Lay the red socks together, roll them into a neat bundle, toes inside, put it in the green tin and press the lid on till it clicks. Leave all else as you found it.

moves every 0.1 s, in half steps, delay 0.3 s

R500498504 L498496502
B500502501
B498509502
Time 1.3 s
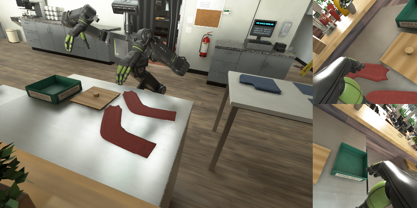C532 R388566506500600500435500424096t515488623i521606624m504606625r487607622l472604602e348536576 L469583443500600500565500576096t515512623i521394624m504394625r487393622l472396602e542578486

L502498502 B497518504
B495527507
B493534510
R506498497 B492541511
B491547512
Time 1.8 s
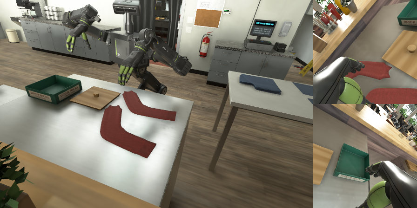C532 R393566503500600499436500423096t515488623i521606624m504606625r487607622l472604602e352536573 L474582441500600500564500577096t515512623i521394624m504394625r487393622l472396602e546578485

B490552513
B490554514
B489556515
B489557516
B489556515
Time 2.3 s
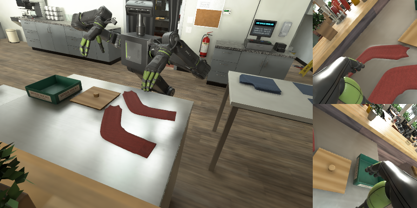C532 R423566486500600500440500420096t515488623i521606624m504606625r487607622l472604602e379536553 L508583428500600501560500580096t515512623i521394624m504394625r487393622l472396602e578577475

B490553514
B491550513
B491545512
B492539510
B494532509
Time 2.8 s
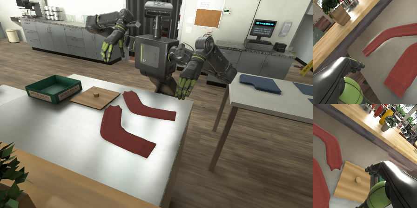C532 R454566470499600500444500417096t515488623i521606624m504606625r487607622l472604602e403536538 L541583417500600501556500583096t515512623i521394624m504394625r487393622l472396602e605578469

B496524507
B497516504
hold
hold
hold
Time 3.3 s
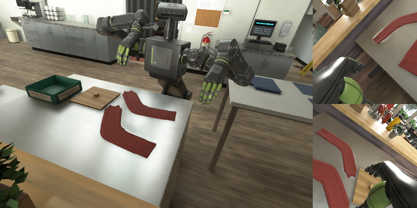C532 R474566461499600500447500415096t515488623i521606624m504606625r487607622l472604602e424536525 L564583411500600501553500585096t515512623i521394624m504394625r487393622l472396602e628578464

hold
hold
hold
hold
hold
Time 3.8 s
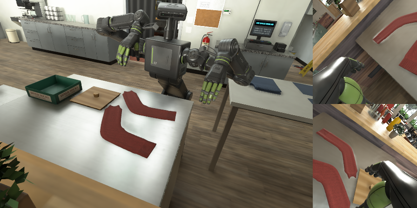C532 R474566461500600500447500415096t515488623i521606624m504606625r487607622l472604602e424536525 L563583411500600500553500585096t515512623i521394624m504394625r487393622l472396602e629578464

hold
Rt500509501i500491501m500491500r500491500l500493504 L474502487t500491501i500509501m500509500r500510500l500507504e471526471
Rt500512501i500488501m500488500r500488500l500491505 L451508471500498500500t500489501i500512501m500512500r500512500l500509505
Rt500513501i500486501m500488500r500488500l501491504 L435510460t500487501i500514501m500512500r500512500l501509504
Rt500512500i500489500m500488500r500488500l501490504 L425512456t500488500i500511500m500512500r500512500l501510504
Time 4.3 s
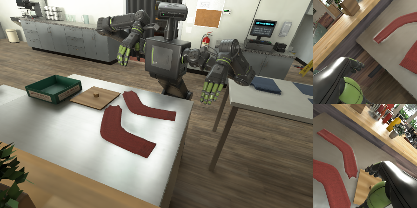C532 R474566461500600500447500415096t515488623i521605624m504606625r487606622l472604602e424536525 L563583410500600500553500585096t515512623i521395624m504394625r487393622l472396602e629578464

Rt500512500i500489500m500488500r500488500l500492503 L417514452498498498500t500488500i500511500m500512500r500512500l500508503
Rt500512500i500490500m500488500r500488500l500490502 L413516450t500488500i500510500m500512500r500512500l500517502
Rt500511500i500490500m500489500r500489500l500489500 L413516448498498500500t500488500i500511500m500512500r500512500l500513500
Rt500511500i500495500m500498500r500495500l500494500 L415516448498496500500t500489500i500512500m500512500r500512500l500509499
Rt500502500i500496500m500496500r500496500l500499499 L415516448t500491500i500505500m500505500r500505500
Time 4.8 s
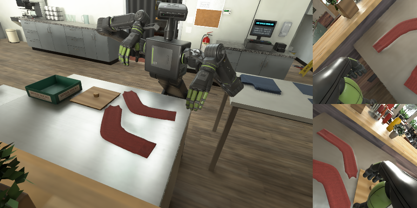C532 R474566461500600500447500415062t515508624i521585626m504586625r488586622l472589609e424536525 L544587398500600501551499586062t515492624i521415626m504414625r488414622l472411609e608587448

Rt500503499i500496499l500498500 L417518448498498500500t500498500i500505500m500505500r500505500l500503500
Rt501517496i500488498m500491499l500498500 L421520452498498500500t500498500
Rt500505500i500497500m500499500 L431524458t500498499i500504499
Rt500496501i500503501 L441530462498498502500t501488498i500507499m500504499
Rm500503500 L447532465498496502500t500499500i500499500m500501500
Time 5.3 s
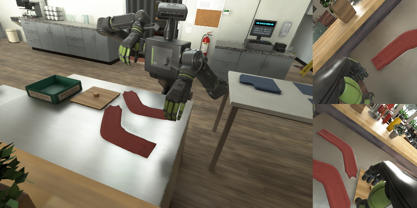C532 R474566461500600500447500415043t515519624i521575625m504577625r488577622l472580609e424536525 L521593382501600501549499587038t515480625i521427626m504427625r488427622l472425609e584587440

Ri500504500 L447534465i500498500
L445532466498498500500
L449528469i500499500m500499500
L468518481
hold
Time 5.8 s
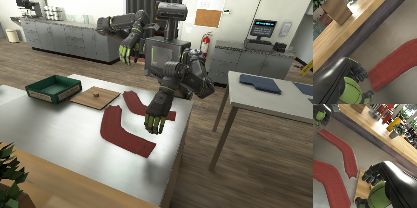C532 R474566461500600500447500415043t515518624i521576626m504577625r488577622l472579609e425536525 L504602371500600501548499588032t515477624i521429625m504430625r488428622l472426609e567586438

hold
hold
hold
hold
R498498504 L498496504
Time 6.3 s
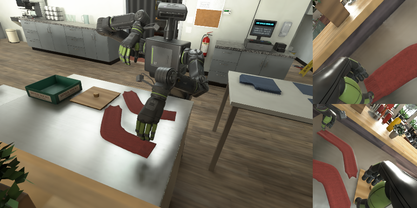C532 R474566461500600500447500415044t515518624i521576625m504577625r488577622l472579609e425536525 L499605368500600500547500588034t515478624i521429625m504429625r488428622l472426609e560585438

hold
hold
R498496504
hold
hold
R500500504
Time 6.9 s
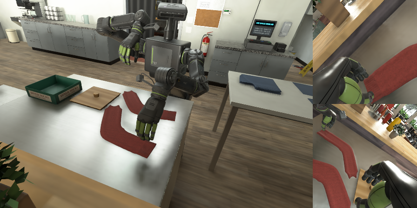C532 R474566461500600500447500415044t515518624i521576625m504577625r488577622l472579609e424536525 L499605368500600500547500588034t515478624i521429625m504429625r488428622l472426609e560585438

R504502504500500496500
R510506504502500490500
R516510504502502484500e498502500
R524514505505504478500e498500502
R530516507507504472500e494506502 L500496504
R538520509509506464500e492512502
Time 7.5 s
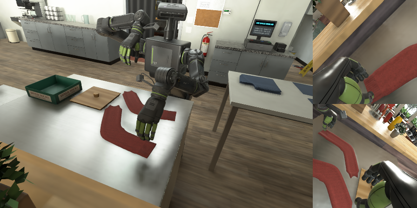C532 R476567462505600501447503415044t515518624i521576625m504577625r488577622l472579609e424537525 L499605368500600500547500588034t515478624i521429625m504429625r488428622l472426609e560585438

R544518511511510456500e490514502
R552514513513514450500e490512502
R558508516518518444500e490512504
R562502516522520441500e488516504
R564494514526526435500e486520504
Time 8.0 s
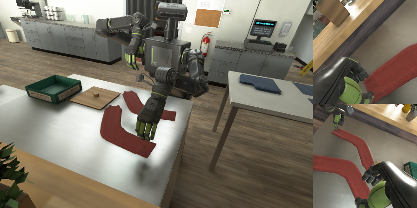C532 R487572463537592508447528420044t515518624i521576625m504577625r488577622l472579609e422539526 L499605368500600500547500588034t515478624i521429625m504429625r488428622l472426609e560585438

R562482512532532429500e486518506
R560468508538536423500e484520508
R550454499544542421500e484524506
R540444489552546419500e484524506
R527438477558550418500e486524506
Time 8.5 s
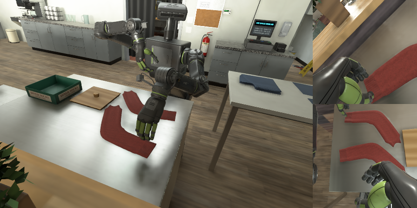C532 R507569467586551510462575446044t515518624i521576625m504577625r488577622l472579609e418543527 L499605368500600500547500588034t515478624i521429625m504429625r488428622l472426609e560585438

R509434462564552416500e484524510
R487436448572554414500e484526510
R466442435578554412500e484526510
R444456426582556410500e484528510
R428472418584556410500e486524510
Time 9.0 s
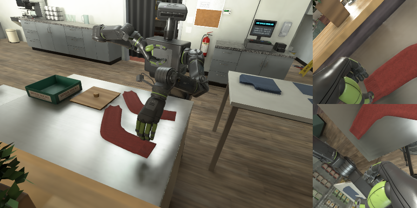C532 R515552460596485478514599496044t515518624i521576625m504577625r488577622l472579609e415548529 L499605368500600500547500588034t515478624i521429625m504429625r488428622l472426609e560585438

R428482420572554420500e494508506
R446482429554554441500
R464480443537552461500
R469484455527552471500
R459492461525552473500
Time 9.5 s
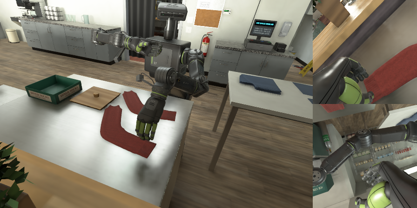C532 R498541436541466415587542526044t515518624i521576625m504577625r488577622l472579609e412552531 L499605368500600500547500588034t515478624i521429625m504429625r488428622l472426609e560585438

R445500460529554467500e518476488
R427508456531554451500
R411528452536554433500e507542468 L498498502
R405552455540554425500e505562464
R413572470544550427500e505568466
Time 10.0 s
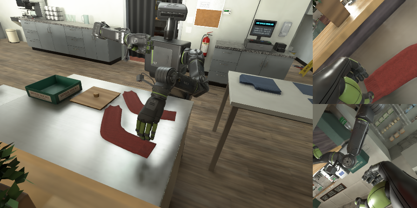C532 R482540420481495402598502480044t515518624i521576625m504577625r488577622l472579609e417544528 L499605368500600500547500588034t515478624i521429625m504429625r488428622l472426609e560585438

R426586486546546431500e507566470
R440594500548544435500e507564478
R456598511548538441500e511558478
R467598521547534445500e508556484
R479590527545528451500e510552486
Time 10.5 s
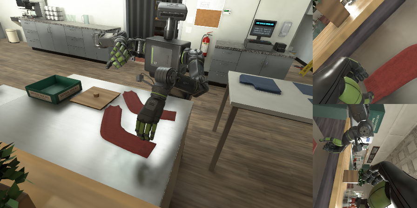C532 R457562411456557430562464431044t515518624i521576625m504577625r488577622l472579609e418561521 L499605368500600500547500588034t515478624i521429625m504429625r488428622l472426609e560585438

R489580532541524459500e508546492
R497574534539520463500e510540490
R501556532533516469500e510536492
R503546530529512475500e510534494
R503536526525510479500
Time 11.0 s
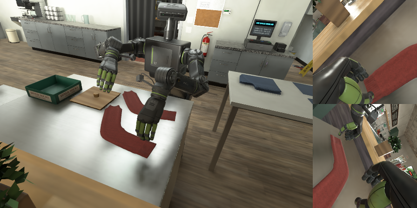C532 R452587418476593471526477406044t515518624i521576625m504577625r488577622l472579609e420572518 L499605368500600500547500588034t515478624i521429625m504429625r488428622l472426609e560585438

R503526522518506484500
R504516516510504490500
R502506510504502494500
R500500504502500498500
hold
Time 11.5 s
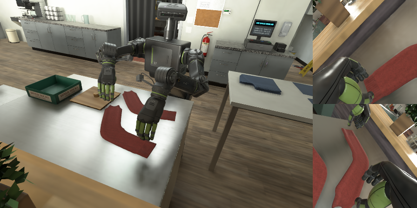C532 R453601426498600499513499401044t515518624i521576625m504577625r488577622l472579609e421580517 L499605368500600500547500588034t515478624i521429625m504429625r488428622l472426609e560585438

hold
R500498504
R500506504 L500502504
R500528502 L500518502
R502546500 L500530502500498500500
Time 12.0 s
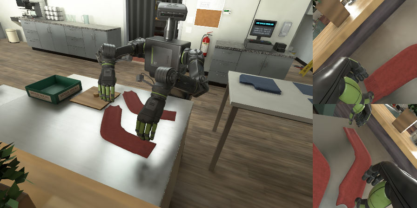C532 R454601427500600500512500401044t515518624i521576625m504577625r488577622l472579609e422580517 L499605368500600500547500588034t515478624i521429625m504429625r488428622l472426609e560585438

R502554500 L502536502
R502548502 L502532502
R502536502 L500526502
R500524502 L500520502
R498520504 L500518504
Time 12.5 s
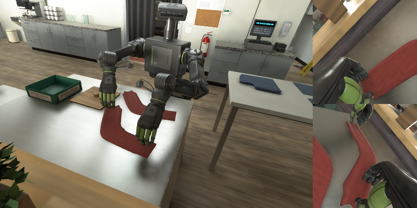C532 R454612426500600500512500401044t515518624i521576625m504577625r488577622l472579609e422585518 L499612368500600500546500589034t515478624i521429625m504429625r488428622l472426609e561589439

R498514504 L500514504
R500506502
L500498502
Rm500500501
hold
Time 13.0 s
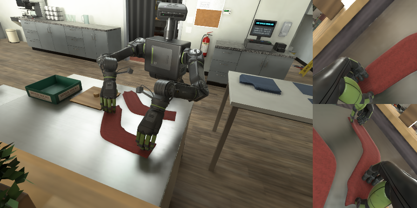C532 R454617426500600500512500401044t515518624i521576625m504577625r488577622l472579609e422590519 L499618368500600500546500589034t515478624i521429625m504429625r488428622l472426609e562592440

hold
L500500502
L500504502
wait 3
Ri500501501 L500500502
L500504502
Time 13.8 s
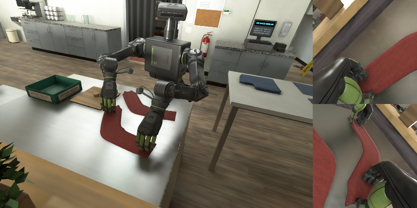C532 R454617426500600499512499401043t515518624i521576625m504576625r488577622l472579609e422590519 L499619368500600500546500589034t515478624i521429625m504429625r488428622l472426609e562593440

Rm500501501
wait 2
Rt500505500i500493500m500495500r500495500l500496500 L498500502t500495500i500504500m500505500r500505500l500505500
R500502500 L498498500
Rt500505500i500493500m500494500r500495500l500496500 Li500504500r500505500l500505500
Rt500505500i500492500m500494500r500495500l500495500 Lt500496500i500504500m500505500r500505500l500505500
R498502506i500493500m500495500r500495500 L500498504t500496500i500504500r500505500l500505500
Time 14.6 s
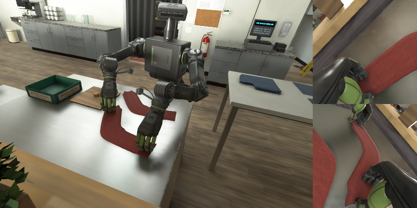C532 R454617426500600499512499401042t515518625i521575626m504575626r488576622l472578609e422590519 L499619368500600500546500589033t515477624i521430625m504430625r488429622l472427609e561593440

Rt500504500i500492500m500494500r500495500l500495500 Lt500496500i500504500m500505500r500505500l500505500
Rt500505500i500492499m500495500r500495500l500495500 Lt500496500i500504500m500505500r500505500l500505500
Rt500505500i500492499m500495500r500495500l500495500 Lt500496500i500504500m500505500r500505500l500505500
Rt500505500i500493500m500495500r500495500l500494500 Lt500496500i500504500m500505500r500505500l500505500
R500502504t500505500i500495500m500495500r500495500l500494500 L502498504t500496500i500504500m500505500r500506500l500505500
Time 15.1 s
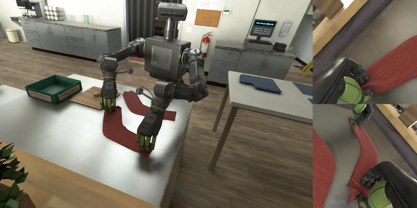C532 R454617426500600499512499401023t515526625i521563626m504565625r488567622l472570609e422589519 L499619367500600500546500589017t515469624i521437625m504438625r488439622l472436609e561593440

Rt500505500i500494500m500495500r500495500l500494500 Lt500496500i500504500m500505500r500506500l500505500
Rt500505500i500493499m500495500r500494500l501494500 Lt499495500i500504500m500505500r500506500l500505500
Rt499506500i500494499m500495500r500494500l501494500 Lt499495500i500504500m500505500r500506500l501505500
R498502506t499506500i500495499m500495500r500494500l500494500 Lt499494500i500504500m500505500r500505500l501505500
Rt499507500i500496499m500495500r500494500l500494500 L500500504t500494500i500505500m500505500l500505500
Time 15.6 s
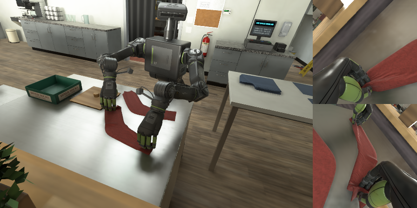C532 R454617426500600500512500401008t516533625i521554626m504558625r488560622l472562609e422589519 L499619368500600500546500589006t516465625i521443625m504445625r487446622l472443609e562593440

Rt500508499m500494500r500494500l500494500 Lt500492499i500505500m500505500
Rt500504499m500494500r500494500l500494500 Lt500496499i500506499l500502500
Rt500509498i499496499m500498499 Lt500493498i500503499m500503499
R500504502t501517495i499492497m500497498 Lt501485495i499507497m500505497
R500502502t502524491i498488495m501496496 L500500502t501478492i499510496m501506496
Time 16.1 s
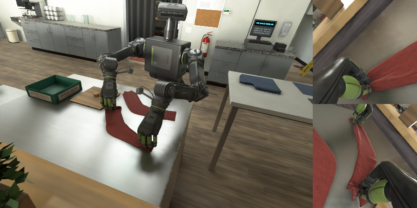C532 R454617427500600500512500401000t515537626i522550626m504551626r487550622l472552610e422589519 L499619368500600500546500589000t515462626i521447626m504450627r487453622l472451609e562593440

R500484496t502525491i498486495 L500482502t502474490i499512495m501507496
R500462490 L500460502t502475491
R502444488t503523491 L500442504
R502440490m500495498 L502438508
R504432500498498500500 L505432520498498500500
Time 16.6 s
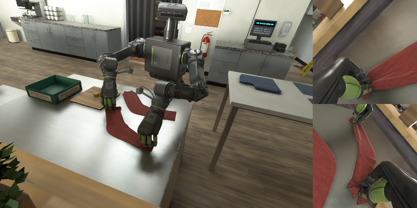C532 R454615426500600500512500401000t514539625i519551626m505550625r488547622l472549610e423587517 L499617368500600500546499589000t515461625i522448626m504450626r487453622l472451609e561591439

R506428510498496500500 L511430532500494500500
R504450512500496500500 L511448526
R502478508500498500500
hold
L498498502
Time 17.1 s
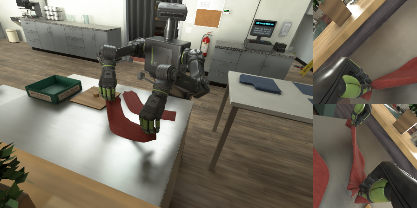C532 R455600424500600500513500401000t514539626i519551626m504550625r488547622l472549610e424580515 L500602371500600500544500590000t516460626i522447626m504450626r487453622l472451609e562586438

L498496504
R500498504
hold
hold
R505502528508494502500 L515500538498494500500
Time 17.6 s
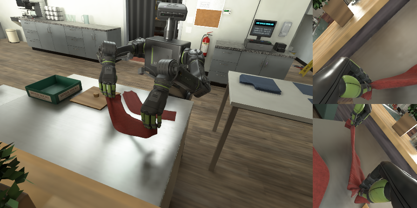C532 R455598425500600500514500401000t514539626i519551626m504550625r488547622l472549610e424579515 L501599372500600500544500590000t516460626i522447626m504450626r487453622l472451609e562585438

R511504554516488504500 L528502573498488500500
R514502566518488504500 L538504587500486500500
R512500566518488504500 L538502587502488500500
R512504566518486504500e486496514 L536504587502486500500
R512504564520486505500e488492512 L534504585500486500500e542518509
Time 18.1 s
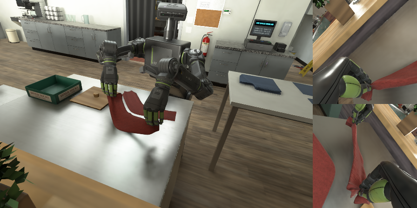C532 R457598432498600507520507402000t514539626i519551626m504550625r488547622l472549610e422579517 L505600382500600499539501592000t516460626i522447626m504450626r487453622l472451609e571592439

R510504564520488505500 L536504585500486500500e552500507
R512506564520488505500 L536506583502488500500e560478504
R516514558520490505500 L532512573502490500500e560474506
R519526553522494507500 L526524561502492498500e552480507
R519536549522498507500 L521536549e546486509
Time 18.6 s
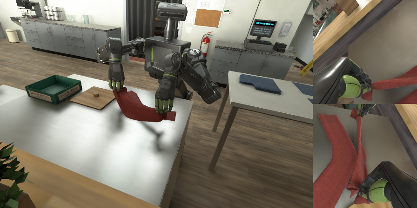C532 R460600449492597522529523407000t514539626i519551626m504550625r488547622l472549610e419578520 L513601403500600499529501596000t516460626i522447626m504450626r487453622l472451609e581595441

R521544545522498507500e500498498 L517542538e540500513
R521540533516500504500e500496500 L519540531
R522532519e502504498 L521532525
R524530513500500500500e504518498 L523530523
R522524509496500500500e504516498 L523526521
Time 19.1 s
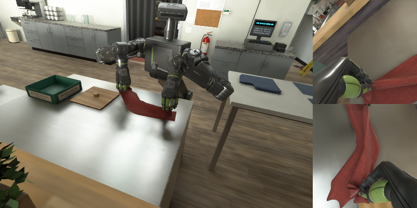C532 R465609464484590541532544416000t514539625i519551626m504550625r488547622l472549610e418579520 L521610419500600500523500597000t516460626i522447626m504450626r487453622l472451609e597592445

R512514504496500498500e502510500 L514512512
L504502504
hold
R500498502 L500498502500500500500
R500498504498500500500r500501500l500501500 Lt502478491
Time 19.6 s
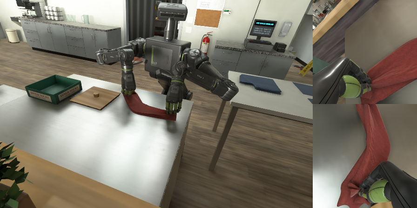C532 R470616466484590541532544416000t514539625i519551626m504550625r488547622l472549610e418582520 L526617424500600500523500597000t516460626i522447626m504450626r487453622l472451609e603593448

R498496510484500496500t502513495i502494498m500502499r499507501l499506501 Lt501487495i498505498m500500498r499494501l499494501
R494492516472500489500t502495498i503512501m500513500r499516501l498517501 L500494504t500505498i499489500m500488499r500486501l498485501
R491492522466500487500t501483499i502520500m500521501r499523500l500524500 L498492504t500518499i499483500m500480499r499478500l500479500
R493492522466500487500t501480500i500521500m500518501r500516499l501517499 L498490504t500521500i500481499r500483500l500483500
R493490522466500487500t500484500i500515498m500512500r501509499 L500490502i500488499m500487500r501492499l501491499
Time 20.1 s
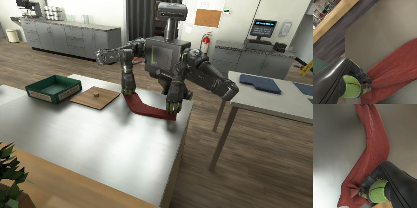C532 R470615467487593534533536413000t514539625i520551626m504551625r487550622l471552610e415584525 L526617423500600500523500597000t515459625i521446626m504449626r487450622l472448610e604593448

R495484524468500487500t500494500i500506499r501506499l501505499 L502484502t500506500i500495499r501494499l501493499
R495466522474500489500 L502464504t500501500m500498500l501496499
R498452518480500491500 L502450506
R500464510490500496500 L502464506
hold
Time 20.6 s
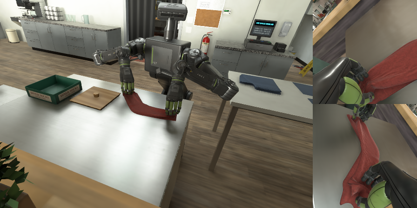C532 R469613471497600506535506407038t515520624i521573625m504573625r487570622l472573609e407589539 L526615424500600500523500597037t515479625i521427625m504428625r488431622l472428610e603592448

R500498502500500500500
hold
R500502502
R506518504498500500500
R510536504494500498500
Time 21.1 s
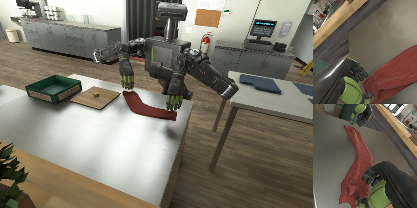C532 R468607472501600497535496407038t515520624i521574625m504573625r487574621l472575609e405588543 L527608424500600500523500597037t515479625i521427625m504428625r488427621l472425609e602590446

R510540504
R506536504498502498500
R502528502498502500500
R500520502
R500510502
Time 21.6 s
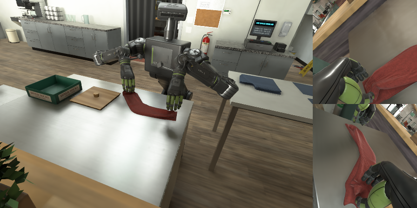C532 R470613473502600494535494407038t515520624i521574625m504573625r487574621l472575609e405593545 L527608424500600500523500597037t515479625i521427625m504428625r488427621l472425609e602590446

hold
hold
R502504500t500506500i500496500m500495500r500496500l500495500
R502504498
Ri500496500m500495500r500496500l500495500
